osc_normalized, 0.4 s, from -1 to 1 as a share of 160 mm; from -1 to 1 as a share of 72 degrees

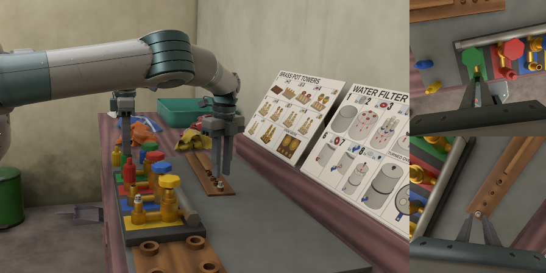R 709 -59 901, 0 0 -100, 93 36 0, 28. L 445 71 944, 1 0 -100, -5 -100 0, 13. Base. Camera 344 -1045 1277, 29 92 -25, 96 -29 4

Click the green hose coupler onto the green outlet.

[-0.003, 0.000, 0.002, 0.000, 0.000, 0.000, 0.56, -0.004, 0.001, -0.076, 0.000, 0.000, 0.000, 1.00, 0.000, 0.000, 0.000]
